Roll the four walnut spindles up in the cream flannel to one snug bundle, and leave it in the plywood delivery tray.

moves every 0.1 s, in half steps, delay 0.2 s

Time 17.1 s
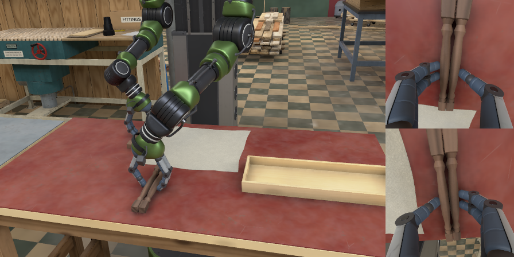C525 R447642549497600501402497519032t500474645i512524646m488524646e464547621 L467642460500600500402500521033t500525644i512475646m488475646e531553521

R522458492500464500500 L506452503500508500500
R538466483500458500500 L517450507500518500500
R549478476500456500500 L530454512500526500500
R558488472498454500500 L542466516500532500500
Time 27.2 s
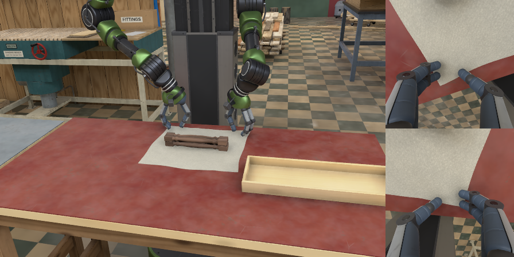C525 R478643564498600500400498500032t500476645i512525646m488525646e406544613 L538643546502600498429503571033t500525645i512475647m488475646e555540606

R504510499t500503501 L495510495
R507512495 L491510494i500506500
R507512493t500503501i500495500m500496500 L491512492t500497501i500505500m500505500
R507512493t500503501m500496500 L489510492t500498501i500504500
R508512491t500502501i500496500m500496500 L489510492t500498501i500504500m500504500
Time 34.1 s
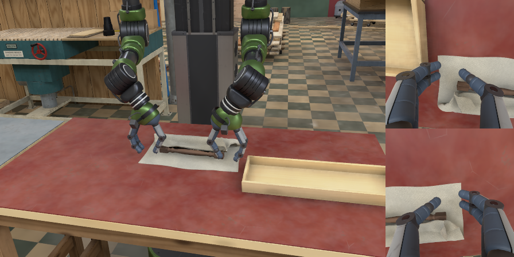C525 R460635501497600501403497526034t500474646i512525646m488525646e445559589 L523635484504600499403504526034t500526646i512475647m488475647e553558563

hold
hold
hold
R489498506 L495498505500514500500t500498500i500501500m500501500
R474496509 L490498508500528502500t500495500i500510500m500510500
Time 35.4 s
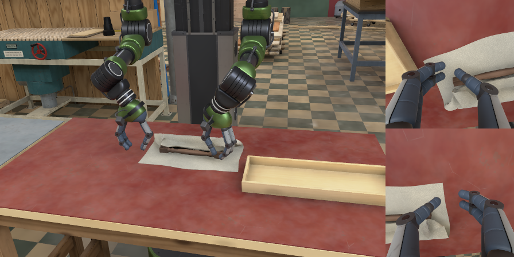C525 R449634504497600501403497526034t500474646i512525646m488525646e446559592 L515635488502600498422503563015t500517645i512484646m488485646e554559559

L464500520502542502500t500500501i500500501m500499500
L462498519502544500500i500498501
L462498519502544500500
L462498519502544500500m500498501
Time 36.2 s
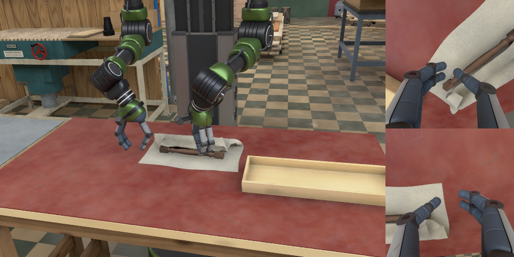C525 R449634504497600501403497526034t500474646i512525646m488525646e446559592 L502634494500600500462501593013t500516646i512485646m488485646e552559551

L464502520500544500500
L464506520496544499500
L466514518496544499500
L471522515496542501500
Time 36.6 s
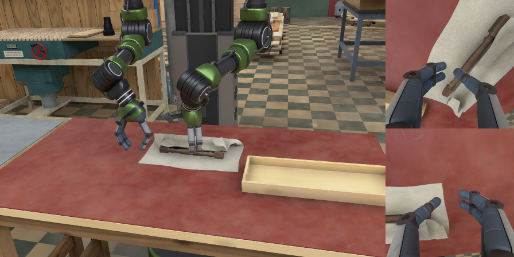C525 R449634504497600501403497526034t500474646i512525646m488525646e446559592 L496635497500600500487500599014t500516646i512485646m488485647e549559547

L480528511496542501500
L486530508498538502500
L491528504502526500500
L493522503506514499500
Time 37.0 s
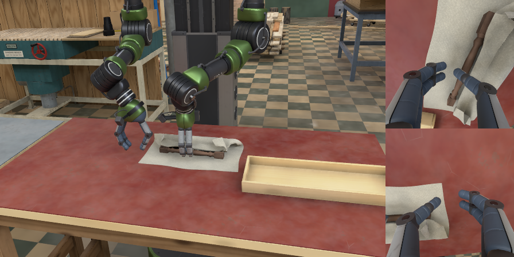C525 R449634504497600501403497526034t500474646i512525646m488525646e446559592 L491639499499600497512503599014t500516646i512485646m488485647e547559544

L496514501509504498500
L498508502t500503500i500497500m500497500
L499504504504500499500
L501502506t500504500i500496500m500496500
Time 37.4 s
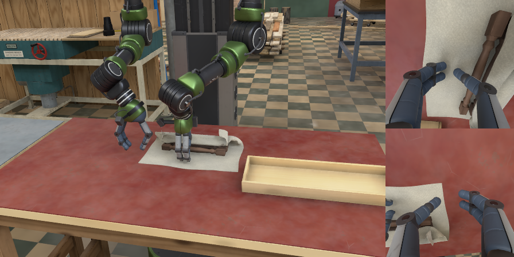C525 R449634504497600501403497526034t500474646i512525646m488525646e446559592 L490642500500600501521499598014t500516646i512485646m488485647e543559541

L502500509t500504500i500496500m500496500
L504500509t500504500i500495500m500495500
L504500509t500505500i500493500m500493500
L502500509i500494500m500493500
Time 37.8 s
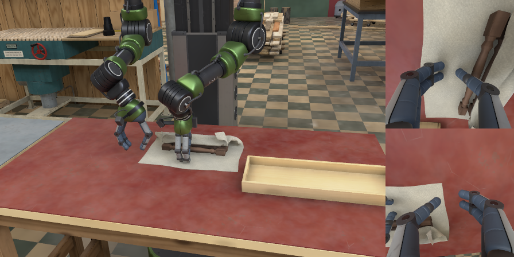C525 R449634504497600501403497526034t500474646i512525646m488525646e446559592 L490643500500600502521498598023t500521646i512481646m488481646e543559541

L502500511t500505500i500492501m500492501
L502500511t500504500i500492501m500492501
L504500511t500505500i500491500m500491500
L504500509t500504500i500491500m500491500
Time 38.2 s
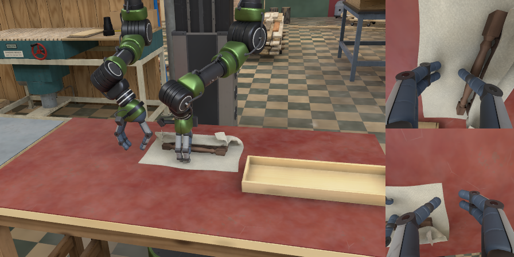C525 R449634504497600501403497526034t500474646i512525646m488525646e446559592 L490643502500600502521498598034t500526646i512474646m488474646e544559542

L504500509t500505500i500491500m500491500
L503498507t500505500i500493500m500493500
L501494504498496500500
L500484498496490501500t500503500i500498500m500498500
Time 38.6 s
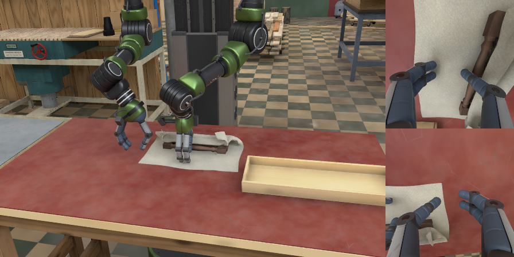C525 R449634504497600501403497526034t500474646i512525646m488525646e446559592 L491643503500600502521498598048t500531646i512466646m488465646e544559543

L498468491489488502500i500504500m500504500
L496456487485486503500i500505500m500505500
L496458487487486502500t500499500m500505500
L498468491492486501500
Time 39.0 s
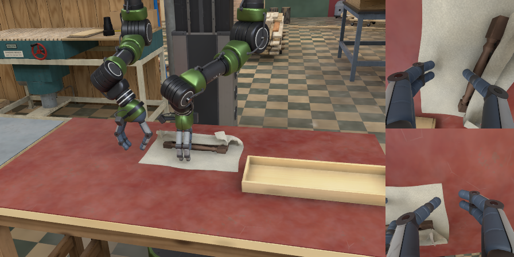C525 R449634504497600501403497526034t500474646i512525646m488525646e446559592 L490639502500600498516502599052t500534646i512465646m488464646e546559544

L499482494
Li500501500
hold
L502498502
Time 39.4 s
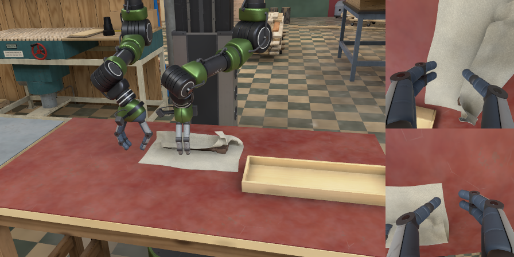C525 R449634504497600501403497526034t500474646i512525646m488525646e446559592 L490634500500600494509506599048t500533646i512467646m488468646e548559546

hold
hold
hold
hold
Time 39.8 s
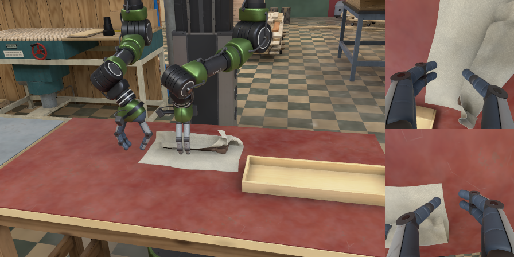C525 R449634504497600501403497526034t500474646i512525646m488525646e446559592 L490634500500600494509506599048t500533646i512468646m488468646e548559546

hold
R504500501 L504500499500484500500t500495500i500505500m500505500
L511500496500470500500
R508500501 L520500491500458500500t500495500
R510500500 L528498489500456502500t500499500i500500501m500500501
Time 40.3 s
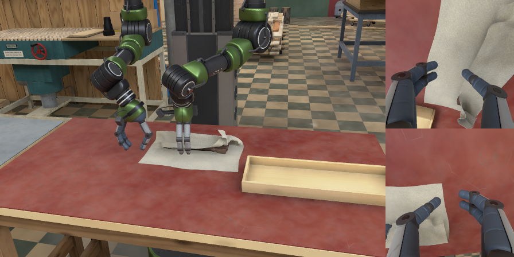C525 R449634504497600501403497526034t500474646i512525646m488525646e446559592 L490634500500600494505506600044t500531646i512470646m488470646e548559547

R513500498 L535498484500454502500t500495499i500503500m500503500
R515500497 L540500483502456500500t500498500
R515500497 L542500481502456500500t500495499i500504499m500504499
R514502499 L542500479500454500500t500501500i500501500m500501500
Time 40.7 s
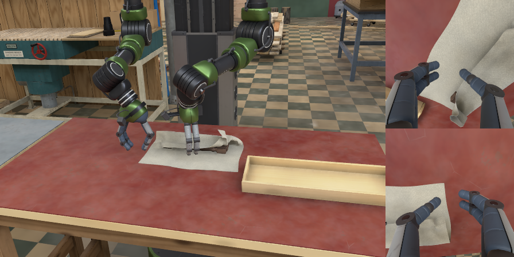C525 R451634504497600501403497526034t500474646i512525646m488525646e446559591 L495634498501600494479506598036t500526645i512473647m488473647e551559549

R514502499 L544500482500454500500t500501500
R514500499 L544500482500454500500
R516500499 L544500482500456500500
R516500499 L544502480500456502500
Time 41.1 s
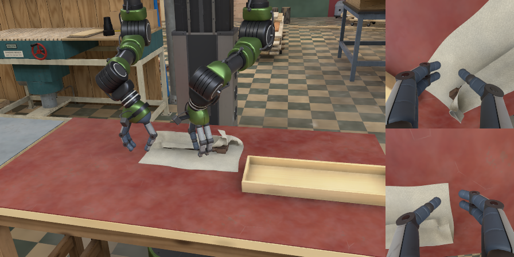C525 R453634503497600501403497526034t500474646i512525646m488525646e446559591 L502634494502600495454505589034t500526645i512475646m488474646e553559553

R514502499 L544500480500456502500
R515502497 L544500480500454500500
R515500497 L544500482500454500500
R515500497 L544500482500454500500
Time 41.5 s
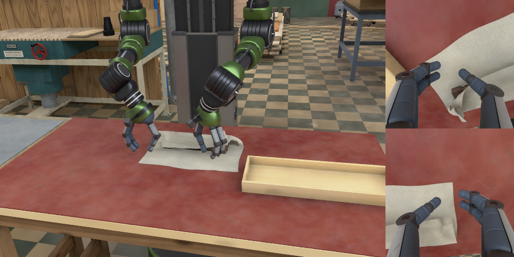C525 R456635502497600501403497526034t500474646i512525646m488525646e445559591 L510635491502600497432504573034t500526645i512475647m488474647e554559556

R514500499 L542500481500456500500
R514500499 L540500481500456500500
R513500498 L533500484500456502500
R510500500 L529500487500456502500
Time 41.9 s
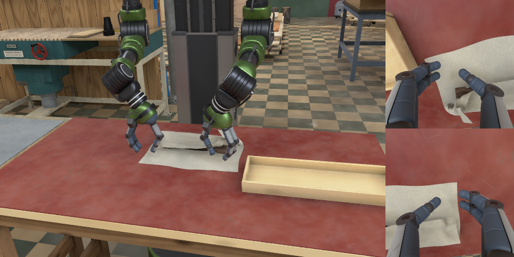C525 R458635502497600501403497526034t500474646i512525646m488525646e445559590 L517635487503600498415504553034t500526645i512475647m488474647e554559559

R506500499 L522500492500462500500
R504500501 L515498497500472500500
L506498499500484500500
hold
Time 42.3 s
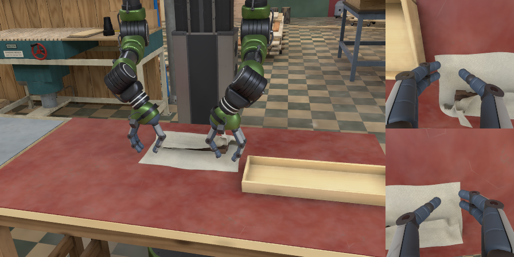C525 R460635501497600501403497526034t500474646i512525646m488525646e445559589 L522635485503600499405503531034t500526645i512475647m488474647e553559562

hold
hold
R500510498 L502512498
R499522496 L503524496
R498536491 L505538493
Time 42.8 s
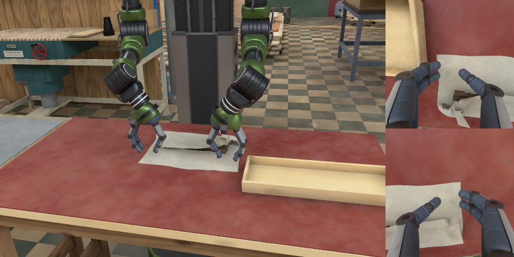C525 R460635501497600501403497526034t500474646i512525646m488525646e445559589 L522635484503600499404503526034t500526645i512475647m488474647e553558563

R496542491 L504542489498498500500
R496538491 L504536491
R497526495 L503526492
R498512498
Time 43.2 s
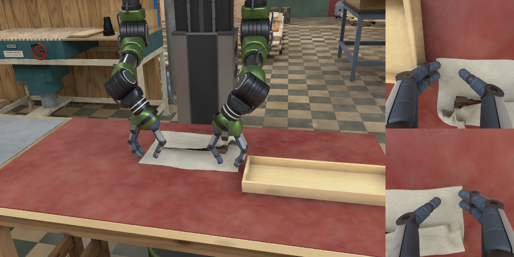C525 R459640500497600501403497526034t500474646i512525646m488525646e445559587 L523640483503600499403503526034t500526645i512475647m488474647e553559560

hold
L502508500500500498500t500501501
R500508502502502500500t500498500 Lm500501500
hold
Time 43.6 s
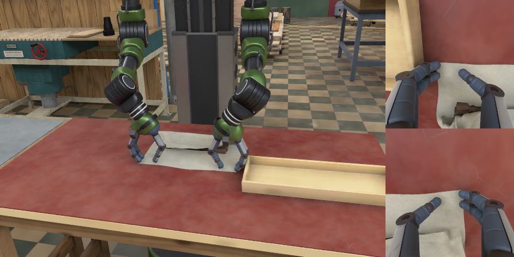C525 R459643499497600500403497526033t500475645i512525646m488525646e445559585 L523643482502600499403502525034t500526645i512475647m488475647e552559559

Rt500498501
R502506502t500502501i500496500m500496500 L500508502t500497501i500505500m500505500
R504508501 L495508503
R508510499t500503501i500496500 L493510503t500497501i500505500m500505500
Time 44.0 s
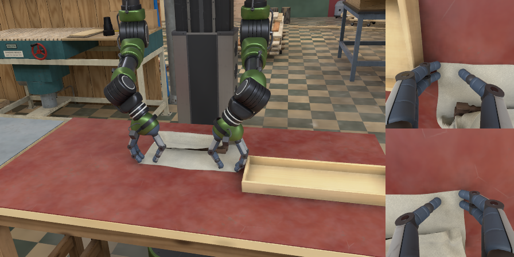C525 R459643499498600501404498526033t500475644i512525646m488525646e445559585 L523643482502600499403502525033t500525645i512475647m488475646e552559559

R510510500t500503501i500496500m500496500 L491512504t500496501i500505500m500505500
R510510500t500503501i500496500m500496500 L491512504t500497501i500505500m500505500
R510510500t500503501i500496500 L491512504t500497501i500505500m500505500
R510510500t500502501i500496500m500496500 L491512504t500497501i500505500m500505500
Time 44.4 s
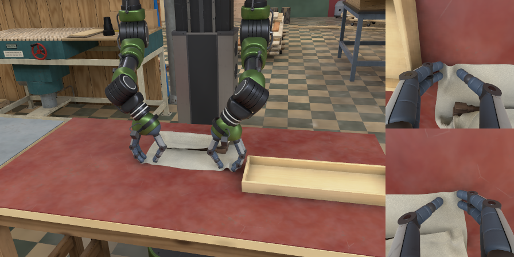C525 R460643498498600501404498526024t500480644i512521646m488521646e445559584 L522643482502600499403502525023t500521645i512480647m488481646e553559559

R510510500t500502501i500496500 L491512504t500498501i500505500m500504500
R511510498t500502502i500496501m500497501 L491512504t500498501i500505500m500504500
R513510498t500502502m500497501 L489512504t500498501i500504500m500504500
R512510500t500502502i500496501m500497501 L491510504t500499502i500504501
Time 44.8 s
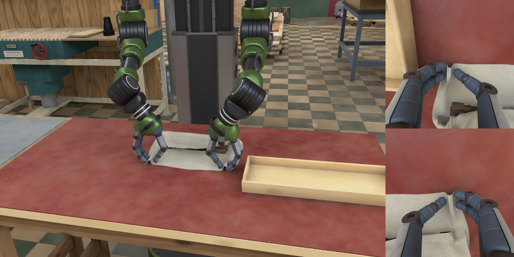C525 R462643498498600501404497526013t500486644i512516646m488517646e444559584 L520643483503600499403503525011t500514644i512486646m488486646e553559559

R510510502t500502501i500496500m500496500 L493510507t500499502i500504501m500503501
R508508503t500502501i500495500m500496500 L497508508t500499502i500504501m500503501
R503502505t500502501i500496500m500496500 L499504506t500498502i500504501m500503501
R504492511500496500500t500502501i500496500m500496500 L500494510500504500500t500498501i500505500m500504500
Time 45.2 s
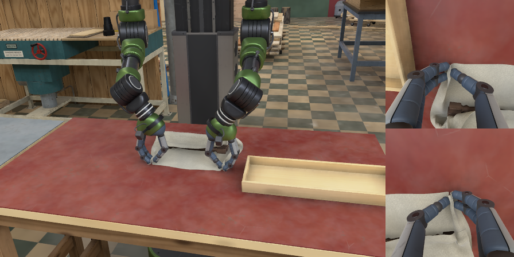C525 R464643498497600501404497526003t500493644i512512646m488514646e444559583 L518643483503600498403503525000t500508644i512491646m488490646e553559559

R505478517498490502500t500503501i500495500m500496500 L503480519496510499500t500496501i500506500m500505500
R509466530493482503500t500504500m500496500 L506468532492518501500t500495500i500507499m500506500
R514460545489476504500t500504500i500494500m500496500 L510458547489524502500t500494500m500506500
R515462552487472504500i500493499m500495500 L510460555487528502500t500495497i500507497m500504498
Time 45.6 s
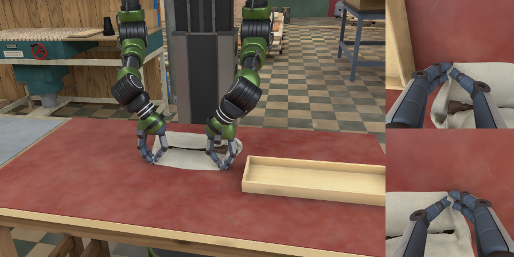C525 R465642498497600500403497524000t500495645i512509647m488509646e444559585 L518642484503600498404504527000t500507646i512494648m488493647e554559561

R515468550487470504500t500502499i500492499m500495500 L509468550487530502500t500488494i500512495m500509496
R510478534489474504500i500496498m500494499 L508478536489526502500t500482490i500517492m500513493
R507488520m500493499 L505490519494516501500t500480490i500518492m500515493
Rt500510496i500492496m500494497
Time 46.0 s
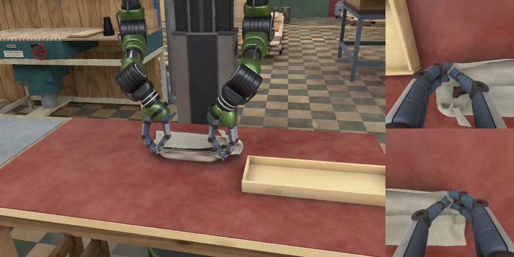C525 R467635506495600493401496510000t500494647i512508649m488507648e443558594 L520636492501600491409505541000t500507647i512494649m488495648e557557571

Rt500515493i500487495m500491495
Rt500519490i500484493m500487493
hold
R500500502
